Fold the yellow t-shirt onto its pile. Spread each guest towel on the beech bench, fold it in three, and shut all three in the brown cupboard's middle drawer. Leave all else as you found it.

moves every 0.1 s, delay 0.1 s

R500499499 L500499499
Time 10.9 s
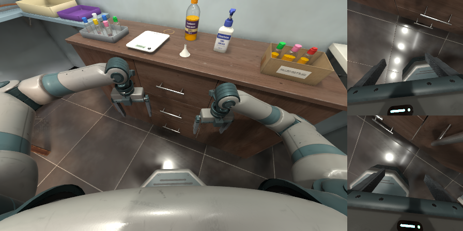C556 R543640319500600500600500503128e620605305 L450629338500600500600500503128e369571313 E499555

E508497
E528490
E557479
E589467
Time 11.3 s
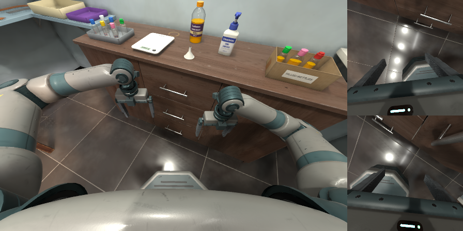C554 R551641313500600500600500493128e626606293 L460630342500600500600500493128e378572325 E504553

E618456
E640448
E654443
E658441
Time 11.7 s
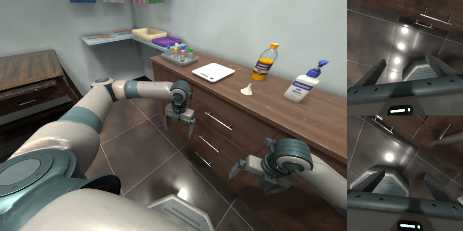C542 R587645271500600500581500442128e640610214 L524634343500600500581500442128e445576372 E536541

E652444
E636449
E612458
E581470
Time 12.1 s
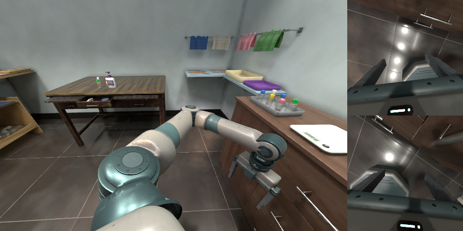C529 R595650211500600500533500406128e606616134 L585639306500600500533500406128e537581375 E571528

hold
hold
hold
hold
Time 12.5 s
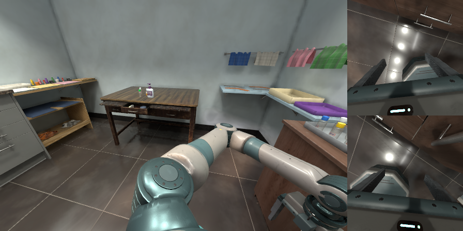C525 R591651195500600500518500402128e590617118 L597641291500600500518500402128e560582367 E580525

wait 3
E499500
E490500
E473500
E450500
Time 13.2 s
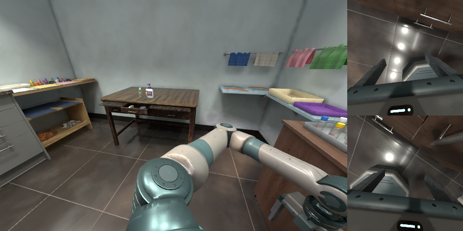C525 R592651197500600500520500402128e592617119 L596641293500600500520500402128e557582368 E579525

E425500
E402500
E380500
E361500
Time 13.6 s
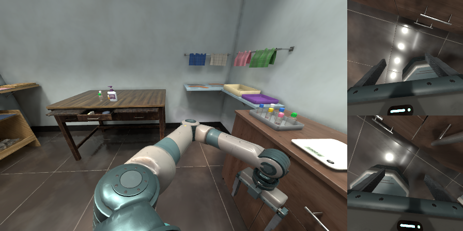C525 R596651229500600500550500413128e621617155 L570641320500600500550500413128e509582379 E560525

E345500
E332500
E323500
E317500
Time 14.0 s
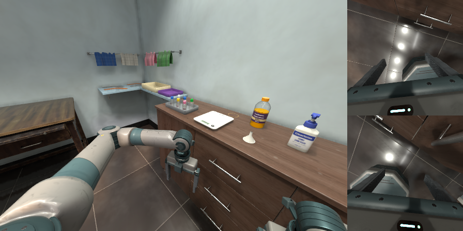C526 R568651296500600500596500472128e637617260 L485641343500600500596500472128e400582344 E516525

E315500
E317500
E323500
E333500
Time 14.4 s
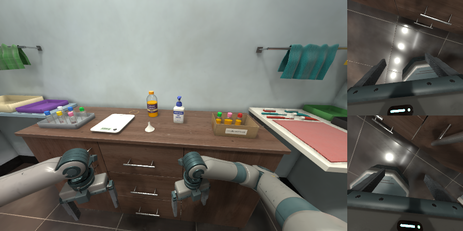C526 R498651325500600500587500549128e572617348 L406641299500600500587500549128e346582240 E471525

E346500
E363500
E382500
E404500
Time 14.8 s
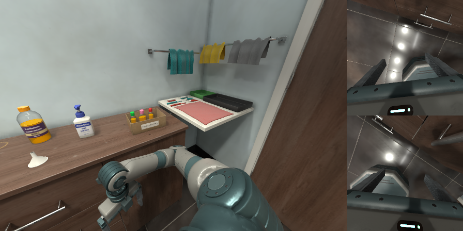C525 R441651306500600500543500590128e487617368 L381641231500600500543500590128e367582148 E435525

E428500
E454500
hold
hold
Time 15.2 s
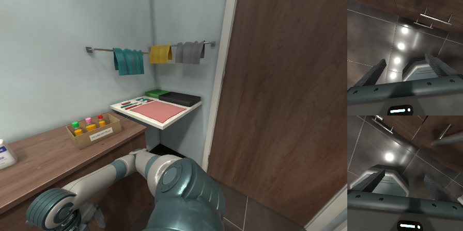C525 R422651289500600500519500598128e452617361 L383641202500600500519500598128e391582118 E421525

hold
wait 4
E504499
E516499
E535498
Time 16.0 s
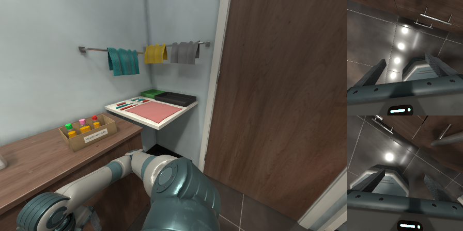C525 R422651289500600500518500598128e451617361 L383641201500600500518500598128e391582117 E421525

E559496
E582495
E605493
E625492
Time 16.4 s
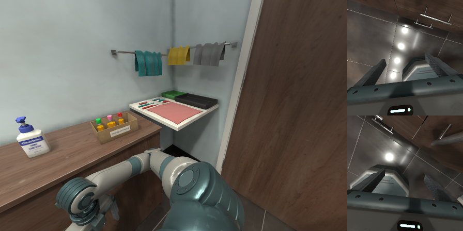C525 R436652303500600500538500593128e479617368 L381641225500600500538500593128e371583141 E432524

E643491
E658491
E671490
E679489
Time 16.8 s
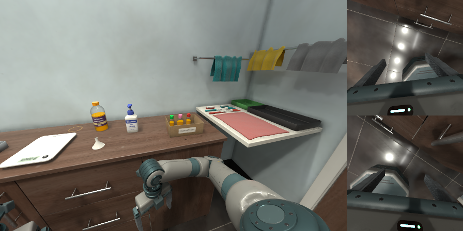C522 R497653325500600500587500549128e571618349 L405642298500600500587500549128e346584239 E471522

E684489
E686489
E684489
E678489
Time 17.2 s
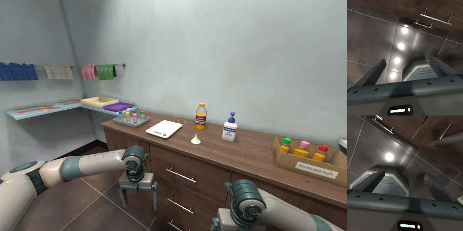C520 R567654296500600500596500472128e636619260 L484643343500600500596500472128e400585344 E516519

E668490
E655491
E640492
E622493
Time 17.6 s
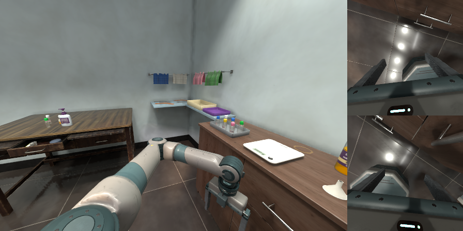C517 R595655241500600500560500420128e629620171 L557644328500600500560500420128e490586379 E553517

E601494
E577495
E553497
hold
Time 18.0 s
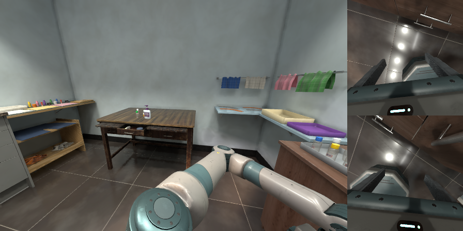C516 R591655195500600500517500401128e589621117 L597645290500600500517500401128e561586366 E580515

hold
hold
hold
hold
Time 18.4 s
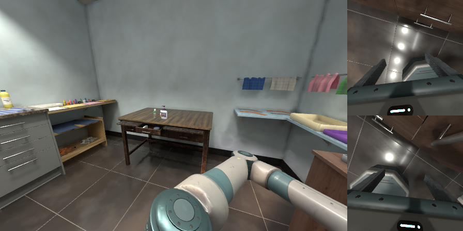C515 R587656185500600500507500400128e577621108 L603645280500600500507500400128e575586359 E586515

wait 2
B498501500
B491504503
B479510507
B465516511
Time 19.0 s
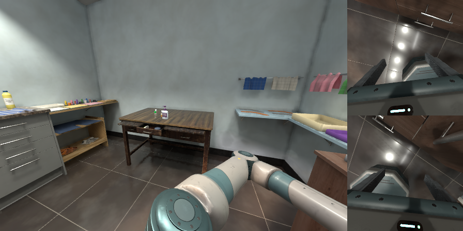C515 R587656186499600500507500400128e577621108 L603645280499600500507500400128e575586359 E586515

B454521513
B448524515
B446525516
B448523516
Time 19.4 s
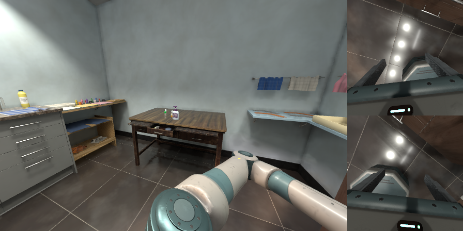C515 R587655185500600500507500400128e580621106 L603645280500600500507500400128e578586357 E586515

B454520514
B464517511
L501500499 B476512508
B489505504
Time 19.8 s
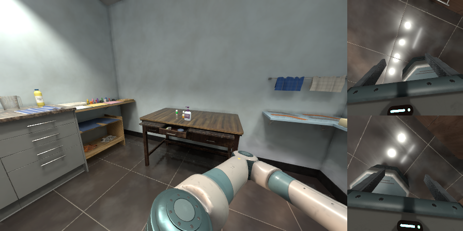C515 R588655185500600500507500400128e578621108 L604645279500600500507500400128e576586358 E586515

B498500504
B501499508
B500500514
B500501521
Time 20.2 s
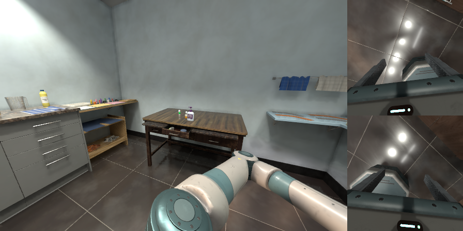C515 R587656186500600500507500400128e576621108 L603645280500600500507500400128e575587359 E586515

B500500528
B500500534
B500500539
B500500545
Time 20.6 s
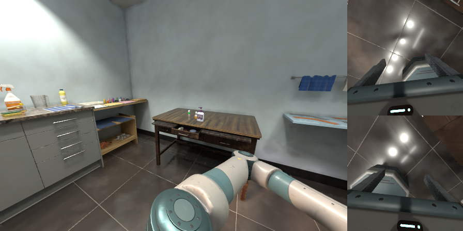C515 R587656185500600500507500400128e577621108 L603645280500600500507500400128e575586359 E586515

B500500550
B500500556
B500500561
B500500565
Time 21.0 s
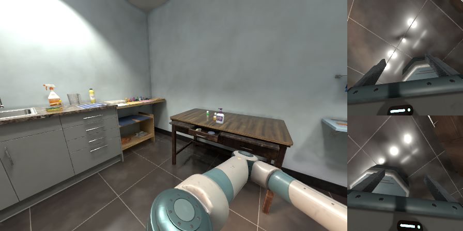C515 R587656185500600500507500400128e575621106 L603645280500600500507500400128e578586357 E586515

B500500569
B500500573
B500500576
B500500579
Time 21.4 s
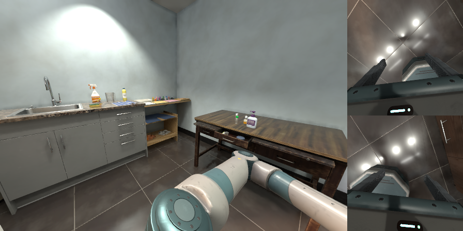C515 R587656185500600500507500400128e574621106 L603645280500600500507500400128e578586356 E586515

B500500582
B500500584
B500500585
B500500586
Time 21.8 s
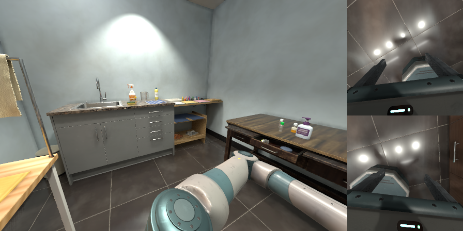C515 R587656185500600500507500400128e577621108 L603645280500600500507500400128e575586359 E586515

B500500586
B500500586
B500500586
B500500585
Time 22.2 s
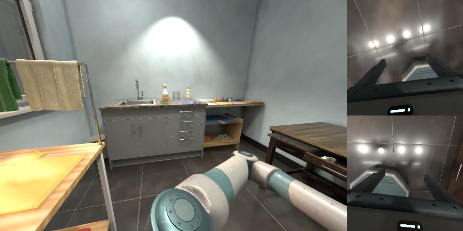C515 R587656185500600500507500400128e577621108 L603645280500600500507500400128e574586359 E586515

B500500583
B500500581
B500500579
B500500577
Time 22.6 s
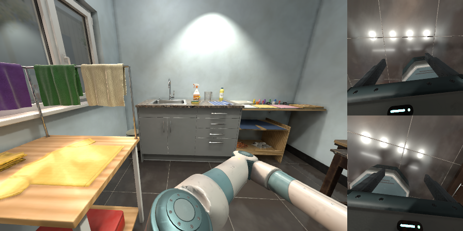C515 R587656185500600500507500400128e577621108 L603645280500600500507500400128e575586359 E586515

B500500573
B500500569
B500500565
B500500561
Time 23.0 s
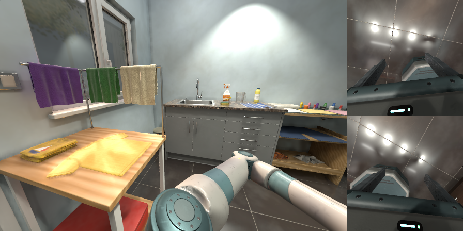C515 R587656185500600500507500400128e574621106 L603645280500600500507500400128e578586357 E586515

B500500555
B500500550
B500500545
B500500540
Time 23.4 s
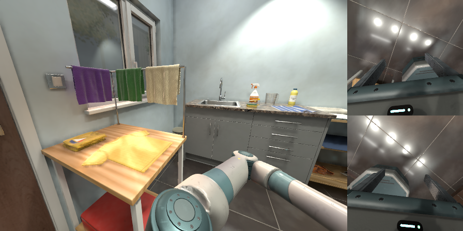C515 R587656185500600500507500400128e575621107 L603645280500600500507500400128e577586357 E586515

B500500533
B500500527
B500500521
B500500515
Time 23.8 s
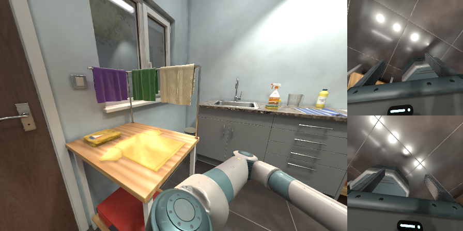C515 R587656185500600500507500400128e576621107 L603645280500600500507500400128e576586358 E586515

B500500508
hold
B500500501
B500500502
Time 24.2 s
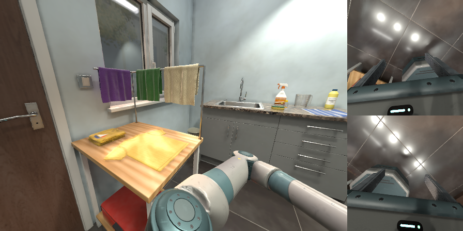C515 R587656185500600500507500400128e577621108 L603645280500600500507500400128e575586359 E586515

B500500504
B500500506
B500500508
B500500509
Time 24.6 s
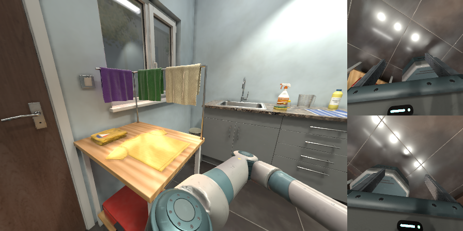C515 R587656185500600500507500400128e577621108 L603645280500600500507500400128e575586359 E586515

B500500510
B500500511
B500500512
B500500513
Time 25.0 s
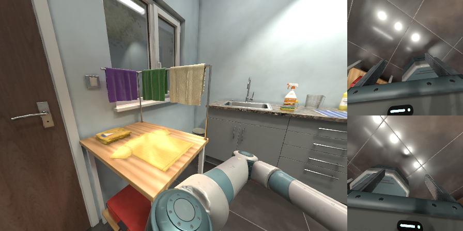C515 R587656185500600500507500400128e577621108 L603645280500600500507500400128e575586359 E586515

B500500515
B500500516
B500500516
B500500517
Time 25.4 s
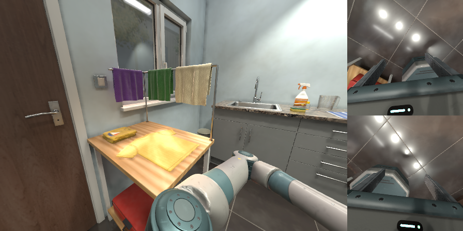C515 R587656185500600500507500400128e577621108 L603645280500600500507500400128e575586358 E586515

B500500517
B500500518
B500500518
B500500518
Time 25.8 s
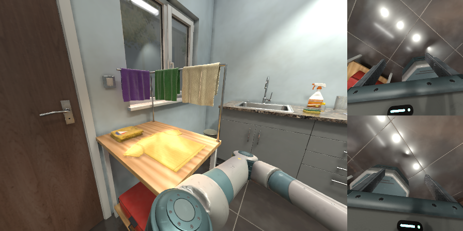C515 R587656185500600500507500400128e577621108 L603645280500600500507500400128e575586359 E586515

B500500518
B500500518
B500500517
B500500516
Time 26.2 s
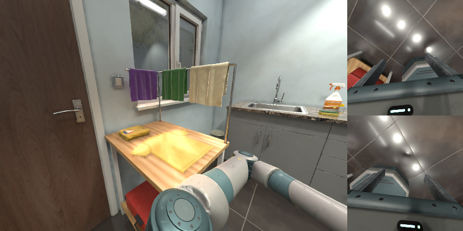C515 R587656185500600500507500400128e577621108 L603645280500600500507500400128e575586359 E586515

B500500516
B500500516
B500500515
B500500514
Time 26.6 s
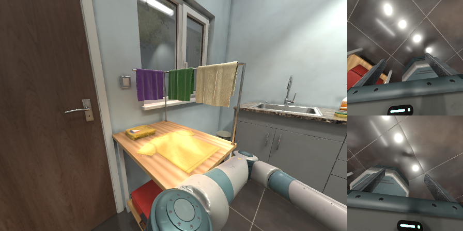C515 R587656185500600500507500400128e577621108 L603645280500600500507500400128e575586359 E586515

B500500512
B500500511
B500500510
B500500509
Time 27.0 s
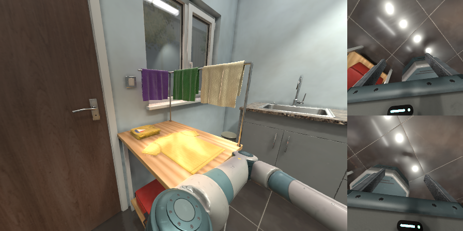C515 R587656185500600500507500400128e577621108 L603645280500600500507500400128e575586359 E586515

B500500508
B500500506
B500500504
B500500503
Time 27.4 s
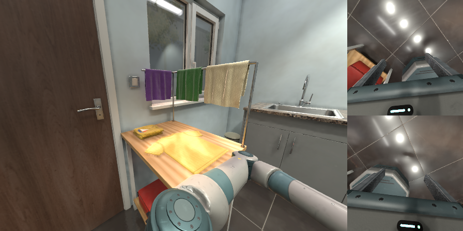C515 R587656185500600500507500400128e577621108 L603645280500600500507500400128e575586359 E586515

hold
hold
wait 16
E496500
E480502
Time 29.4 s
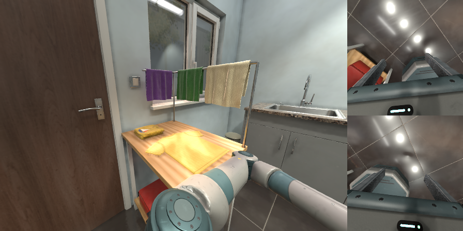C515 R588656186500600500507500400128e578621108 L603645280500600500507500400128e574586359 E586515

E454505
E422509
E391512
E366515
